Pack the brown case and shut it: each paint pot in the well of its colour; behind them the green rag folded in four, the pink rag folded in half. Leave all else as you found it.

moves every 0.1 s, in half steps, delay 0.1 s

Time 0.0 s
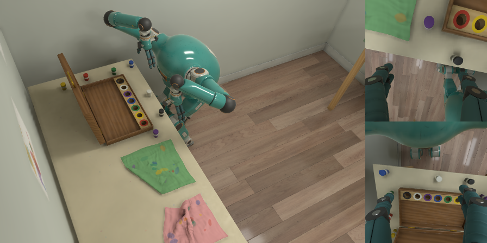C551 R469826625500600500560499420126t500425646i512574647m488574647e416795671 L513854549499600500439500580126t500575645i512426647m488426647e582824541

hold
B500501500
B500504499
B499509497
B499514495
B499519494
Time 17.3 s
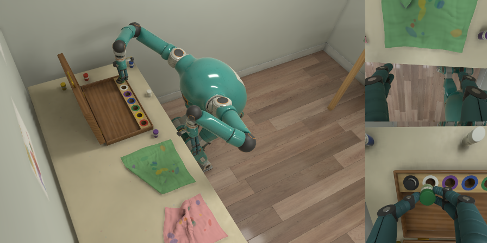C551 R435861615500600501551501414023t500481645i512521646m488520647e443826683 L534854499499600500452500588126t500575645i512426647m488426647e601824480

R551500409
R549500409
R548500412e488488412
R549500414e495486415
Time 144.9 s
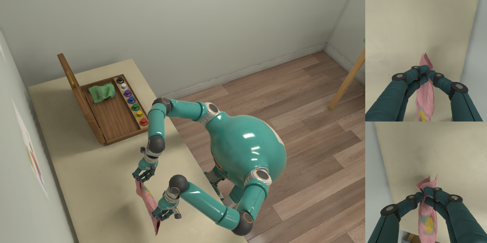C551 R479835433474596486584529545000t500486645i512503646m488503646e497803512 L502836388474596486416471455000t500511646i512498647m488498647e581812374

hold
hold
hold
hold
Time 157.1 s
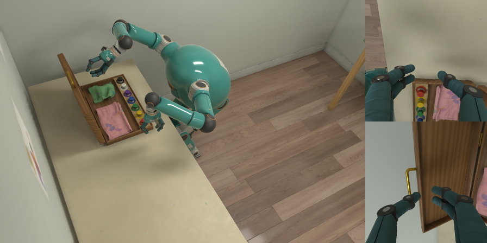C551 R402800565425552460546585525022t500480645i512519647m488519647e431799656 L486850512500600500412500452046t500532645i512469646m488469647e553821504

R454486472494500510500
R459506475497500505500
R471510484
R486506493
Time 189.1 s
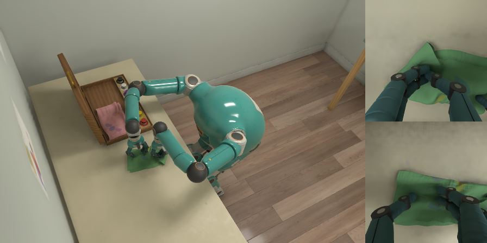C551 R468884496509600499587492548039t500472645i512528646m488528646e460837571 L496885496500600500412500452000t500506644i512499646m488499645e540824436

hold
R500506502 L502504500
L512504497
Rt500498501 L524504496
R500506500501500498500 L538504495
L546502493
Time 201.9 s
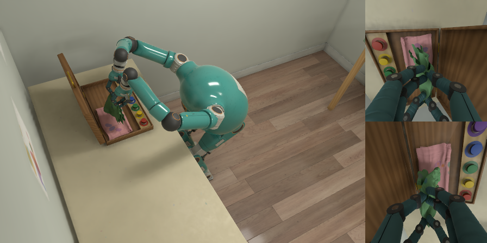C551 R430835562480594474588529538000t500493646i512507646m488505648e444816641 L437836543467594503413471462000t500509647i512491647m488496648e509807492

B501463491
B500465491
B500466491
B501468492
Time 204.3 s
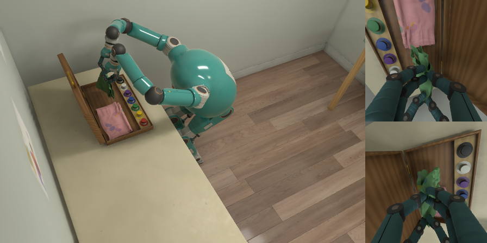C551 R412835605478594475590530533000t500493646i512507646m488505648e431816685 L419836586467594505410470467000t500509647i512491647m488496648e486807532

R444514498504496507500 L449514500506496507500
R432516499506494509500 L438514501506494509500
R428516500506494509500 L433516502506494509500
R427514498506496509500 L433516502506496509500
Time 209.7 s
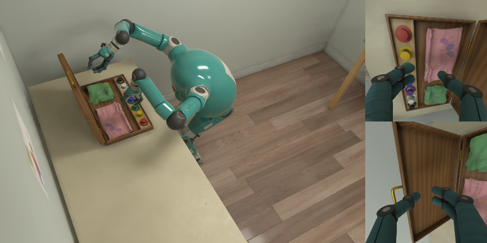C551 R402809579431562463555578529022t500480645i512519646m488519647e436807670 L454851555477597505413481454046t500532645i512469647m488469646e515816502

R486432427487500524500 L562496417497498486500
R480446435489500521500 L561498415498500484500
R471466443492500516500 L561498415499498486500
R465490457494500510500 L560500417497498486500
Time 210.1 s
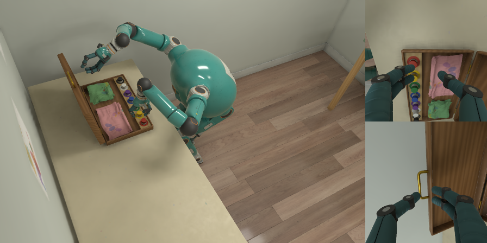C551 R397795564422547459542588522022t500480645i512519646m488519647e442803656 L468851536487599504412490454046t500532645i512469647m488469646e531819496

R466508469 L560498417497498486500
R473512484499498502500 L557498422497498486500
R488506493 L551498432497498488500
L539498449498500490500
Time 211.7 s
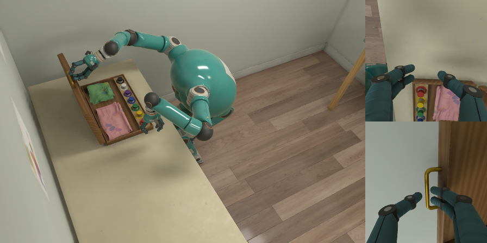C551 R383800554421544457539590521017t500483645i512517646m488516646e444807645 L485850512500600500412500452046t500532645i512469647m488469646e550823493

R483510490
R490506494t500503501i500502501m500497501
R493506496t500504500m500495500
R491508496t500505500m500494500
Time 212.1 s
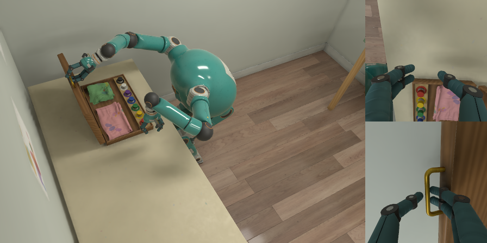C551 R380802553421544457538590521011t500486645i512515647m488514647e444809642 L485850512500600500412500452046t500532645i512469647m488469646e550823493

R488510495t500505500i500503500m500494499
R488510495t500504500m500500499
R493510496t500505500
Rt500502499i500500501m500497499
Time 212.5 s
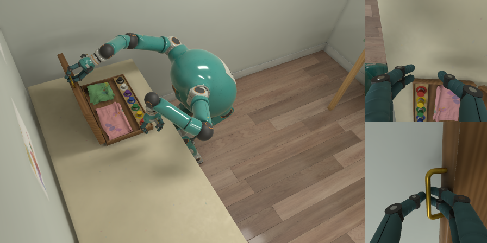C551 R378802552421544457538590521002t500492645i512513645m488510646e445810641 L486850512500600500412500452046t500532645i512469647m488469646e550823493

Rt500507496i500495499m500491497
Rt500514492i500490497m500485495
Rt500517490i500488495m500484493
Rm500487494
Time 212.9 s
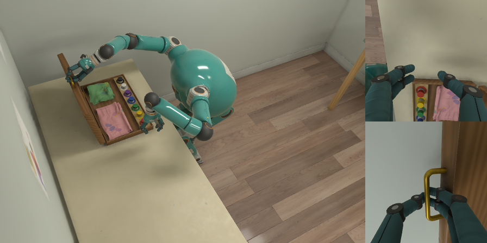C551 R378803552421544457538590521000t500497643i512506644m488504645e445810641 L485850512500600500412500452046t500532645i512469647m488469646e550823493

R502502501t500514492m500488494
R516498508501500496500
R533494518504500491500e499482519
R555492532509500485500e499474529
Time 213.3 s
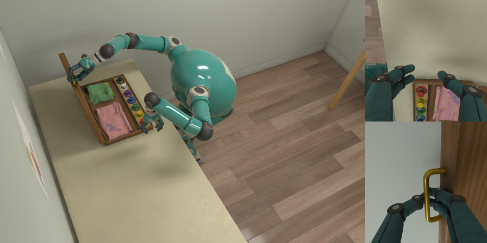C551 R380803553422546458540589522000t500498642i512505643m488503644e445810641 L485850512500600500412500452046t500532645i512469647m488469646e550823493

R572490542512502481500e502472533
R584494547513502476500e503470530
R588502548513500476500
R586510549513500476500
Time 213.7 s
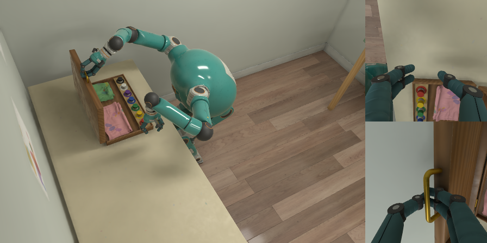C551 R396802562429560462553580528000t500499642i512505643m488503644e445804648 L485850512500600500412500452046t500532645i512469647m488469646e550823493

R584516549515500476500
R586524547511500479500t500511494i500494498m500490496
R585530545509500485500t500505498i500499500m500495499
R581540546506500490500t500499501i500504502m500499501e486502534
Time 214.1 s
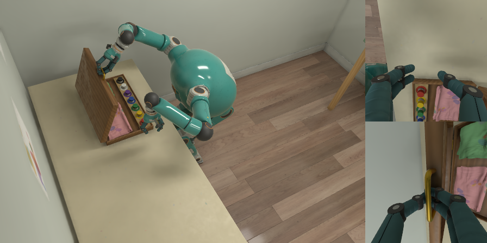C551 R416806572440573467564568535000t500499642i512505644m488503645e443801654 L485850512500600500412500452046t500532645i512469647m488469646e550823493

R579546544t500496502i500505502m500501501
R577552543t500497501
R574558541t500499500
R571564538i500501500
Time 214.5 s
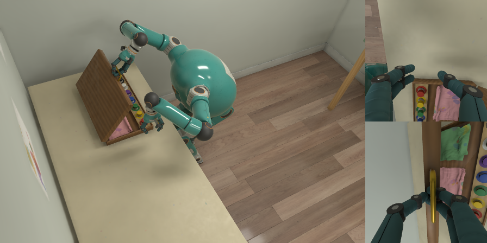C551 R435819583441575469566566536000t500495644i512510646m488505646e439804663 L485850512500600500412500452046t500532645i512469647m488469646e550823493

R569568536t500507497i500495498m500493497e491510515
R564572533t500514492i500489495m500487494e499494519
R558576533t500517490i500487494m500484492e499496513
R553582530t500509495i500493497m500490495e496508499
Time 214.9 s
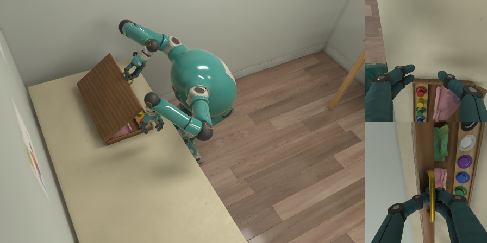C551 R449834590441574469566567535000t500500642i512506644m488503646e438804666 L485850512500600500412500452046t500532645i512469647m488469646e550823493

R548586527t500502499i500499500m500496498
R543588524t500495502i500504502m500501500
R538590521
R533592516e499518471
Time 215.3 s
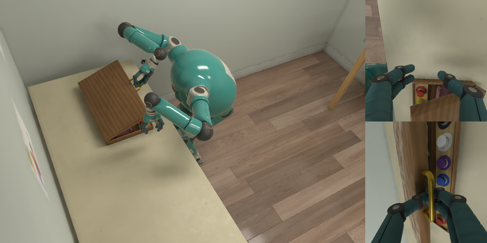C551 R458852595441575469566567535000t500497643i512508645m488505646e436808664 L485850512500600500412500452046t500532645i512469647m488469646e550823493

R526590512e502506477
R519574510t500506497i500495498m500493497e497514478
R512558507t500514493i500489495m500487494e493524479
R507542504500500498500t500516491i500487494m500484492e494522485
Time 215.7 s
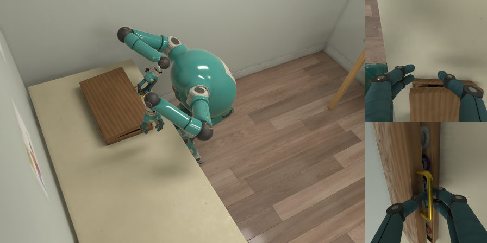C551 R462869597441575469566567535000t500498643i512508645m488505646e436812658 L485850512500600500412500452046t500532645i512469647m488469646e550823493

R505530503
R505524503
R504522501t500514492
R502512501
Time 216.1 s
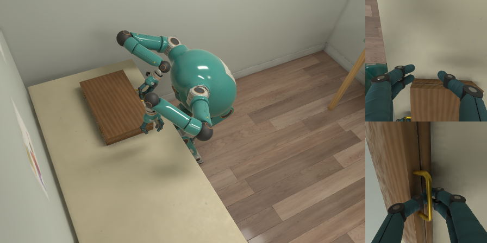C551 R463877597442575469566566535000t500499642i512505644m488503646e435816654 L485850512500600500412500452046t500532645i512469647m488469646e550823493

Rm500486493
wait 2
Rt500511493i500493496m500489494
Rt500500499i500501499m500500498
Rt500486503i500511502m500512501
Rt500482503i500514502m500514501
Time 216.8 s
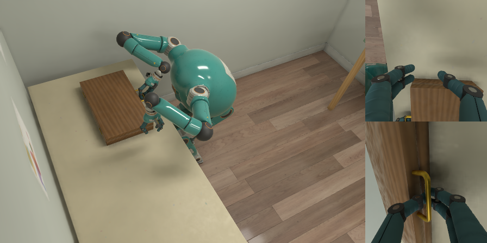C551 R463878597442575469566566535000t500498642i512505644m488503645e435817654 L485850512500600500412500452046t500532645i512469647m488469646e550823493

Rt500484503i500511502m500514501
Rm500508501
Rt500495501
Rt500495501
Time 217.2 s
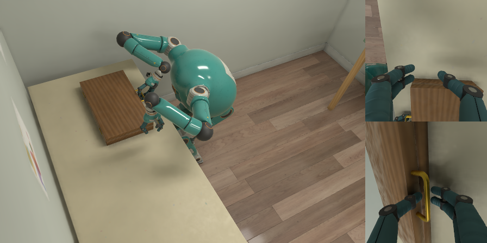C551 R463878598442575469566566535017t500484645i512518646m488518646e435817654 L485850512500600500412500452046t500532645i512469647m488469646e550823493

R504492501t500494501
R512480507
R519468510501500498500t500486501i500508501m500508500
R519460512503500495500t500483500i500517500m500517500
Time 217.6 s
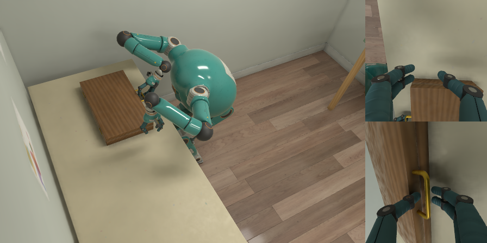C551 R465875599442575469566566535023t500478645i512519646m488519647e436814654 L485850512500600500412500452046t500532645i512469647m488469646e550823493

R514452507505500488500t500484500i500518500m500518500
R505444503510500483500
R498436499515500478500t500496500
R495426497516500473500
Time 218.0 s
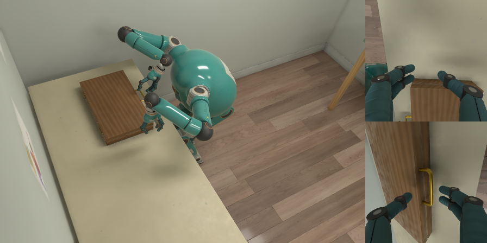C551 R468865600448581472571559538056t500462646i512535647m488535647e437810658 L485850512500600500412500452046t500532645i512469647m488469646e550823493

R497424497516500471500
R498430499514500474500
R498444499511500479500
R498460499508500484500
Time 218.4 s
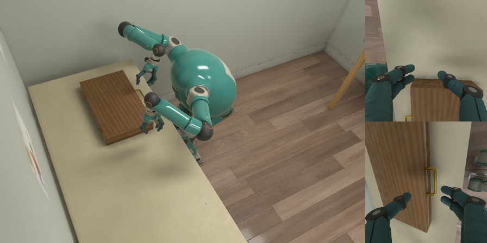C551 R468848600468593483582536544059t500461646i512537646m488537647e437807665 L485850512500600500412500452046t500532645i512469647m488469646e550823493

R500476498506500490500
hold
hold
hold
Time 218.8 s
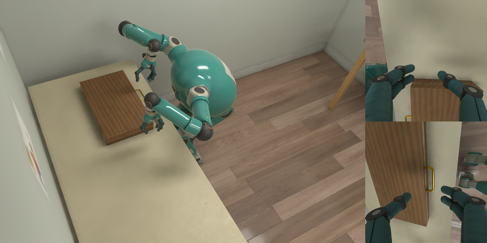C551 R468844600475596486584529546059t500461646i512537646m488537647e437806665 L485850512500600500412500452046t500532645i512469647m488469646e550823493

hold
hold
hold
hold
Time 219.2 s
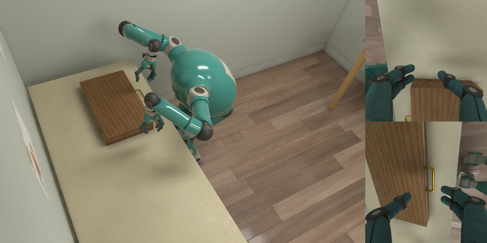C551 R468844600474596486584529546059t500461646i512537646m488537647e437806665 L485850512500600500412500452046t500532645i512469647m488469646e550823493

hold
hold
hold
hold
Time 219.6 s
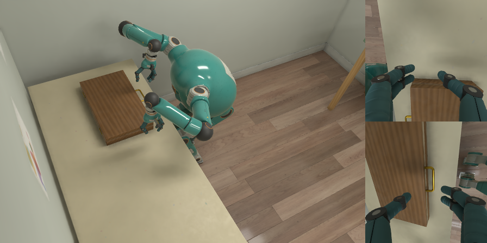C551 R468844600474596486584529546059t500461646i512537646m488537647e437806665 L485850512500600500412500452046t500532645i512469647m488469646e550823493

done
